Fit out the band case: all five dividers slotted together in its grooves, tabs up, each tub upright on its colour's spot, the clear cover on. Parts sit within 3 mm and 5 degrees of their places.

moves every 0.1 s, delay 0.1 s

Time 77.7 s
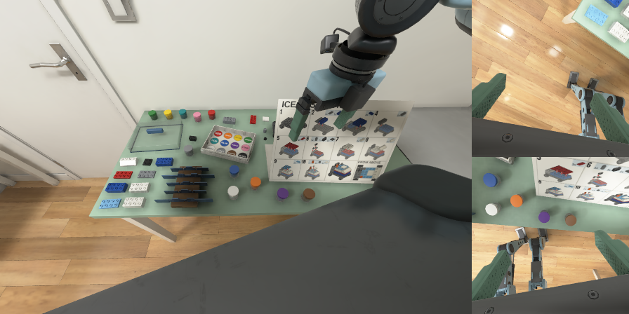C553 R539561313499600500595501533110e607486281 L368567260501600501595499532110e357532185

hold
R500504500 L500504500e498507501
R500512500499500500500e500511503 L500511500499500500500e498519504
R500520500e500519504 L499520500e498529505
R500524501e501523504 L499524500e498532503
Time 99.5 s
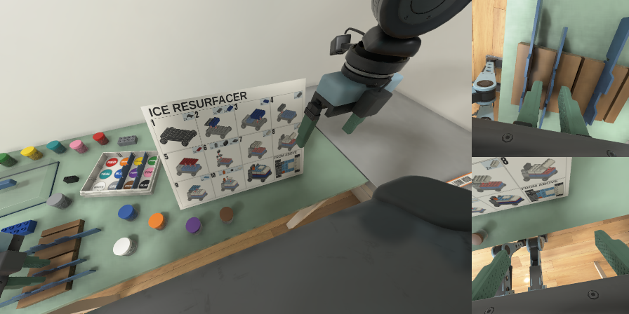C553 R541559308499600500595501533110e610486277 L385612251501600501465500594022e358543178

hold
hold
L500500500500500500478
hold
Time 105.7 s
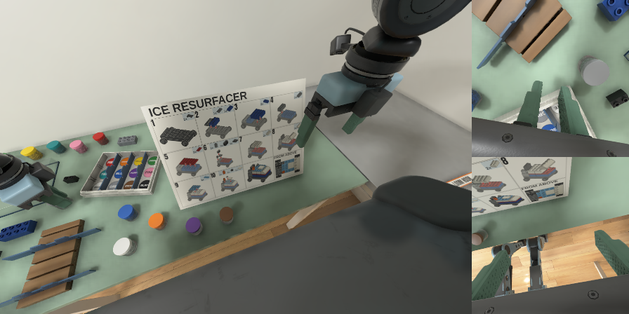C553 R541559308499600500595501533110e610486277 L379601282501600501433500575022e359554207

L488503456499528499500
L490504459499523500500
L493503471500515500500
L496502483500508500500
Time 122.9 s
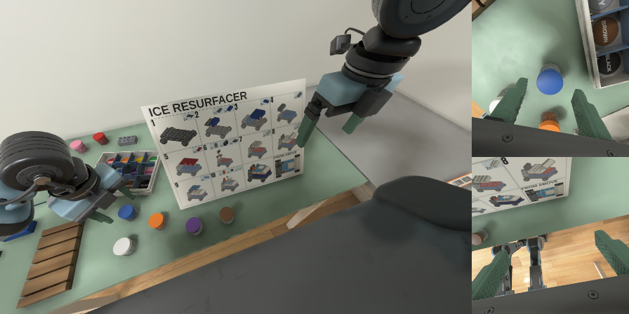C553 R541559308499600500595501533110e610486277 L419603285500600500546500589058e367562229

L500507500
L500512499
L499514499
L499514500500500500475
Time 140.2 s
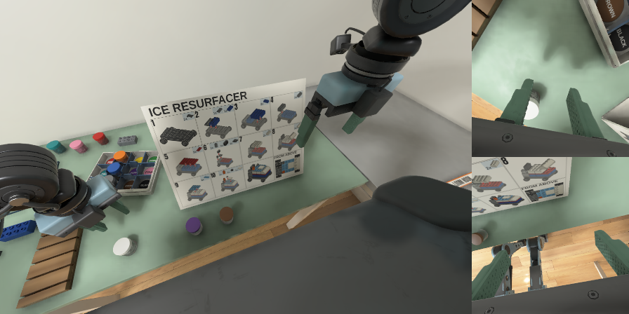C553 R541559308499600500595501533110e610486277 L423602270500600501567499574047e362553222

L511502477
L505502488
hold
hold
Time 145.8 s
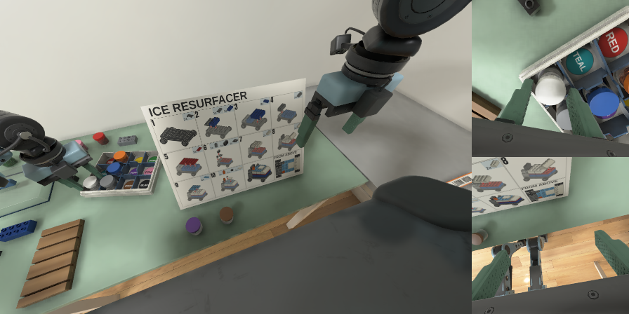C553 R541559308499600500595501533110e610486277 L383607307501600501567499574045e366553231

L514484487
L526487475
L534493467e492495483
L538498463
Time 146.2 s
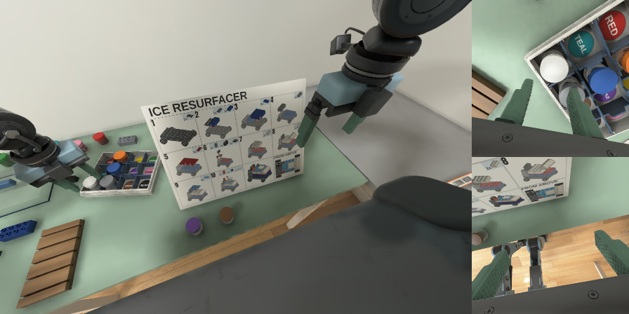C553 R541559308499600500595501533110e610486277 L391601300501600501567499574045e363551226

L538500463
L540500463
L542500466
L544500471
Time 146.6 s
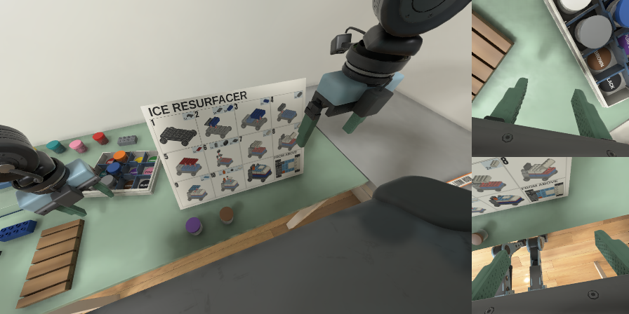C553 R541559308499600500595501533110e610486277 L408601284500600501567499574058e362551221

L548500477
L551501483
L552501491e519506538
L553500498500500500487e525505545
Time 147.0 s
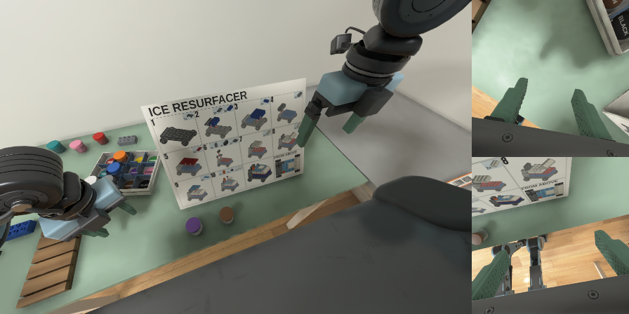C553 R541559308499600500595501533110e610486277 L432601274500600500567500574058e367555233

L554500502
L552501504
L552502505
L548504504500500500513
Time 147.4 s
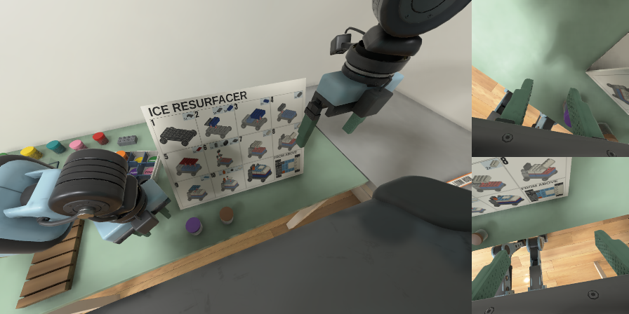C553 R541559308499600500595501533110e610486277 L456601275500600500567500574045e382558253

L537504502
L523502501e516496515
L510501501e506492507
Le501496502
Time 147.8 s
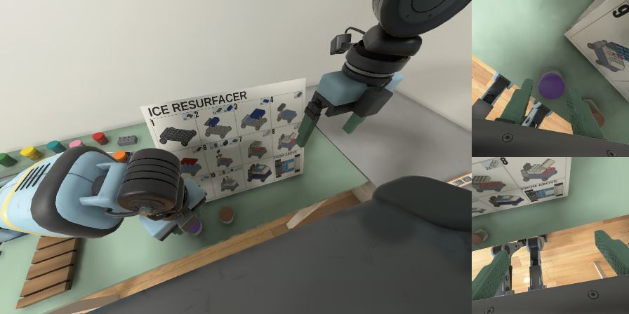C553 R541559308499600500595501533110e610486277 L467603276499600500567500574053e392558261

L500500500
hold
hold
hold
L500506499
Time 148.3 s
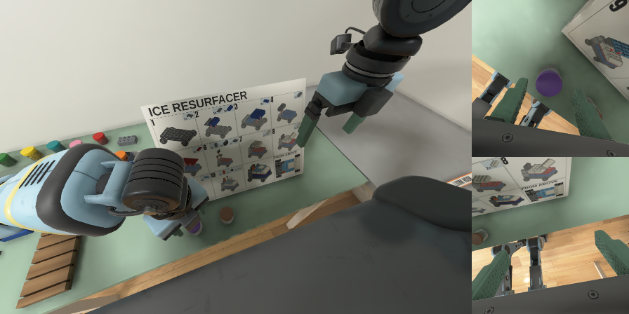C553 R541559308499600500595501533110e610486277 L467603276500600500567500574058e392557261

L501512498
L501515498
L500514499500500499500
L500508500
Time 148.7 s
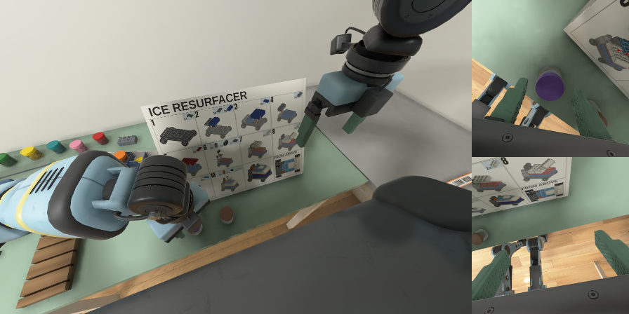C553 R541559308499600500595501533110e610486277 L467608275500600500567500574058e392561260

hold
hold
L500500500500500500475
hold
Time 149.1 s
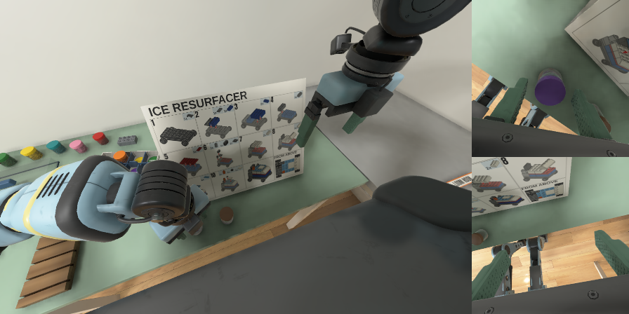C553 R541559308499600500595501533110e610486277 L467609276500600500567500574057e391561260

hold
hold
L500499500
L500493500500500500495
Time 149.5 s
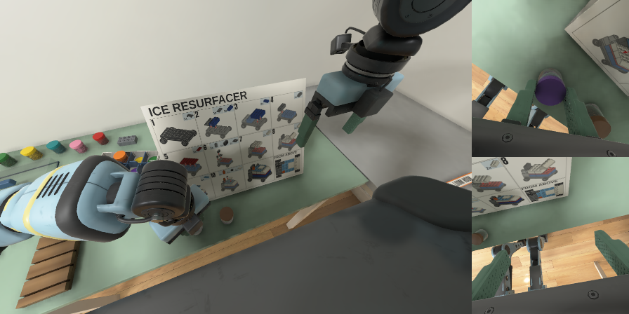C553 R541559308499600500595501533110e610486277 L467609276500600500567500574037e391561260

L499485500
L498473501
L494464502e496469504
L479468503e480464492
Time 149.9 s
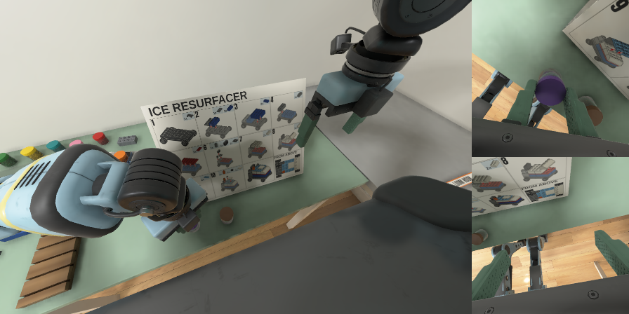C553 R541559308499600500595501533110e610486277 L466598276500600500567500574037e390553261

L462479506e468476477
L452490507
L449496508
L450499511
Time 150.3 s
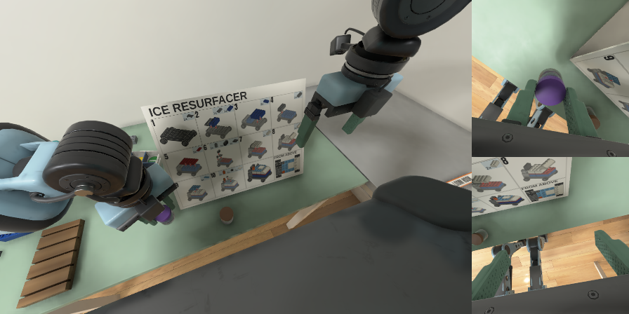C553 R541559308499600500595501533110e610486277 L444592280501600500567499574037e376547248

L452500513
L453501519
L456501525
L463500533
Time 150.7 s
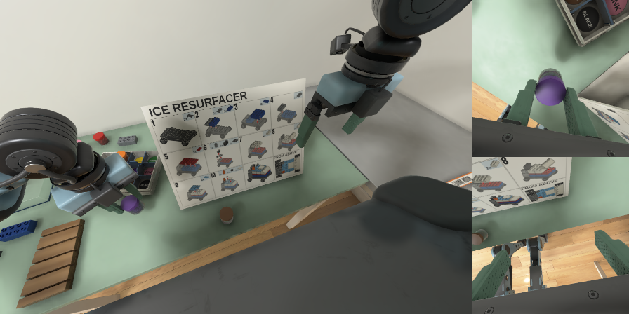C552 R541559308499600500595501533110e610486277 L424592289501600500567499574037e368547237

L470500540
L475501545e508496514
L477502547
L480503545
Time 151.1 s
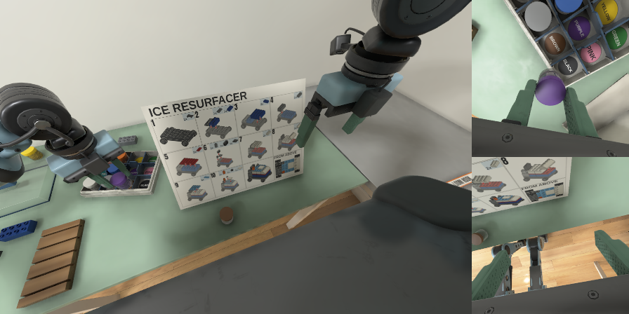C553 R541559308499600500595501533110e610486277 L413593308501600500567499574037e371546242

L482504542
L486504533
L492503521
L497501510
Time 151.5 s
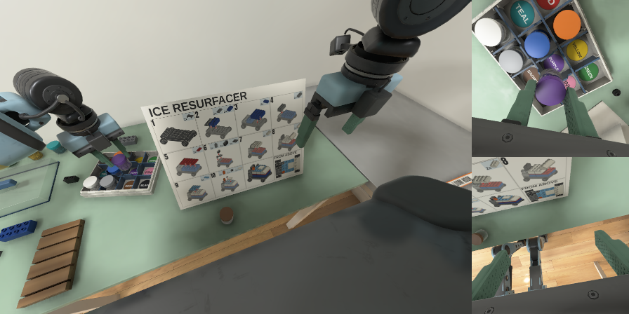C553 R541560308499600500595501533110e610486277 L408594321501600500567499574037e376546249

hold
hold
hold
L500506500
L500513500
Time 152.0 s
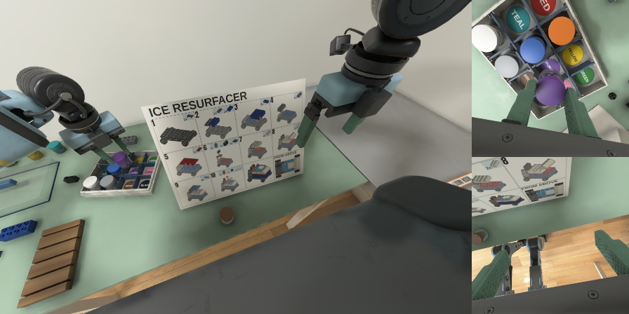C553 R541559308499600500595501533110e610486277 L408595321501600501567499574037e376546249

L500523500
L501530499
L501526499
L500516500
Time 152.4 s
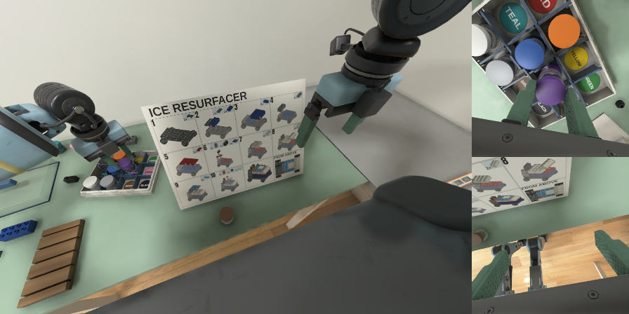C553 R541559308499600500595501533110e610486277 L408606321501600501567499574037e377551249

L500508500
L500503500499500500510
L500500500499500500508
L500500500500500500500
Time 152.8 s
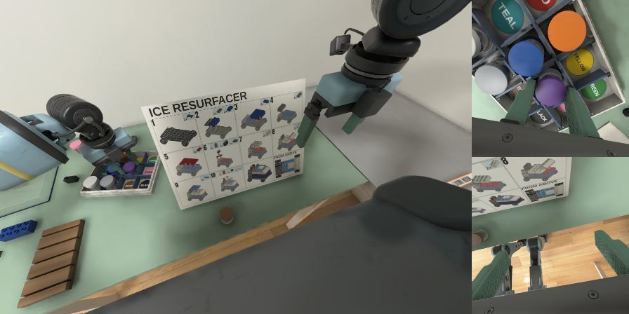C553 R541559308499600500595501533110e610486277 L408608321501600500567499574045e377552249

hold
L500498500
L500492500
L502484497500500500513
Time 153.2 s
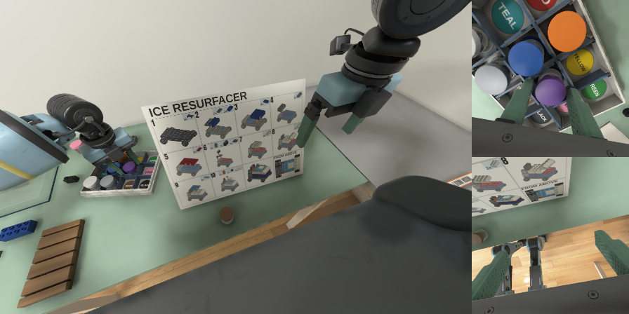C553 R541559308499600500595501533110e610486277 L408607321501600500567499574045e377552249

L509477485
L517472472
L523472463
L526475459e487488484
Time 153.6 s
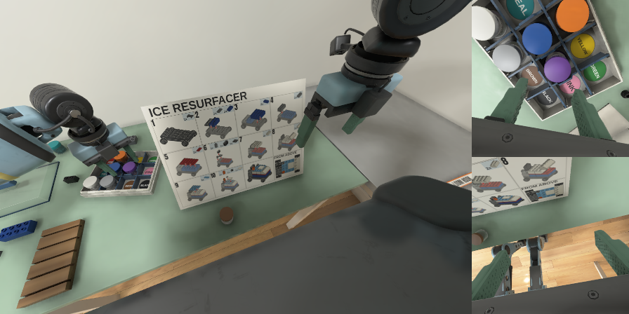C553 R541559308499600500595501533110e610486277 L413597312501600501567499574058e373548244

L526476457
L527477457
L529478457
L532480459
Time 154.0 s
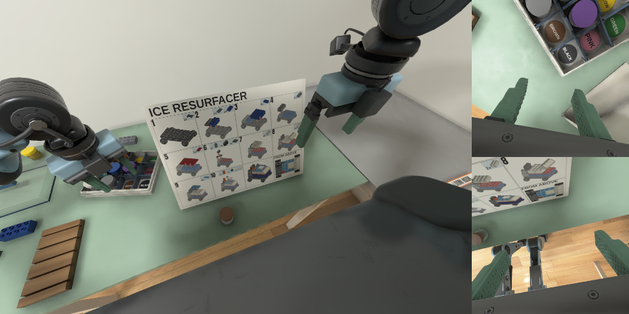C553 R541559308499600500595501533110e610486277 L425586294501600501567499574058e369543240

L538486464
L545494471e514494521
L549504482e523498531
L552513491e531504537
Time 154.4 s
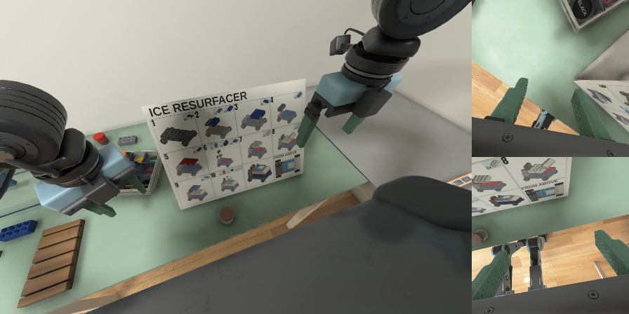C552 R541559308499600500595501533110e610486277 L442582279500600500567500574058e375541248

L552519499
L550522505
L549524508
L550525508501500500500
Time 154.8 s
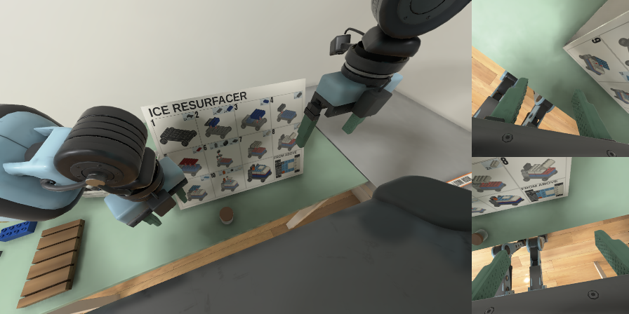C553 R541559308499600500595501533110e610486277 L465591279500600499567501574058e392546264

L548524508
L546523508
L534517506
L522512503
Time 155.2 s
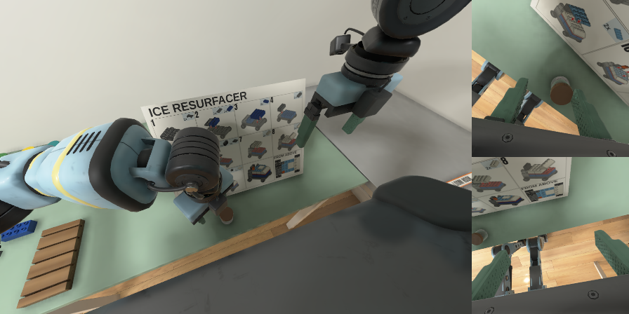C553 R541559308499600500595501533110e609486277 L485601283499600500567501574058e410552272

L510506502
hold
hold
L500499500
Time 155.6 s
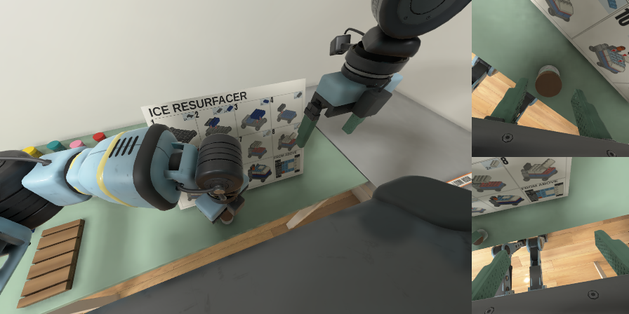C553 R541559308499600500595501533110e610486277 L489603283500600500567500574058e412553273

hold
hold
L500506498
L501512497
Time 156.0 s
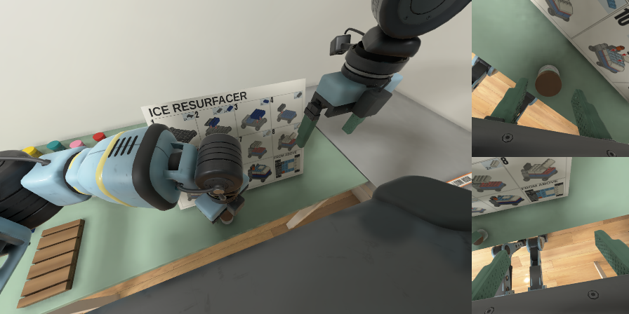C553 R541559308499600500595501533110e610486277 L489604283500600500567500574058e412553273

L501514498
L500513500
L499508500
L500503500
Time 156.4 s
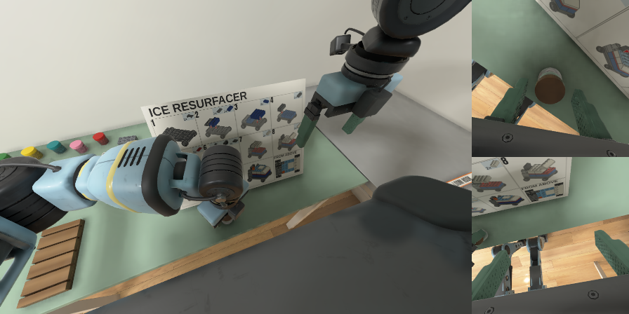C553 R541559308499600500595501533110e610486277 L489609283500600500567500574058e412556273

hold
L500500500500500500475
hold
hold
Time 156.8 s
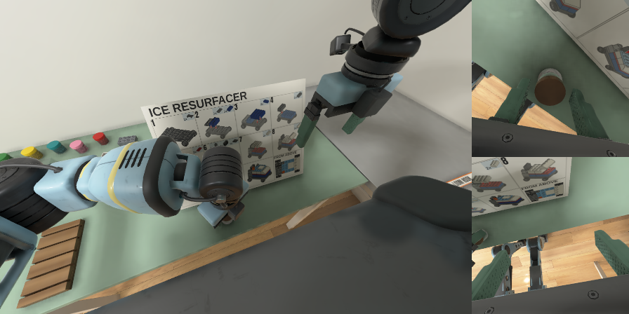C553 R541559308499600500595501533110e610486277 L489609283500600500567500574038e412556273

hold
L500498500
L500492500
L499483500500500500495
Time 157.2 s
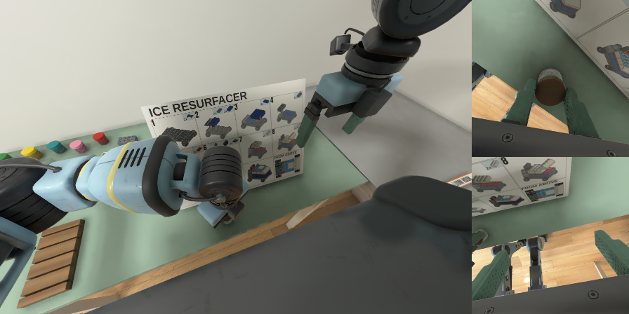C553 R541559308499600500595501533110e610486277 L489607283500600500567500574037e412556273

L496470500
L489461499
L472469496
L455482494e458487482
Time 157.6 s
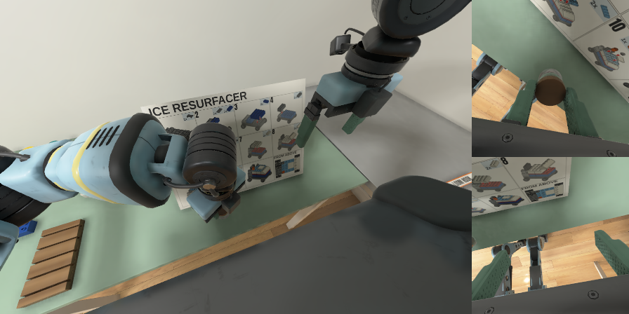C553 R541559308499600500595501533110e609486277 L483594282500600501567500574037e406548272

L446493493
L445498493499500500500
L445500494
L445501498
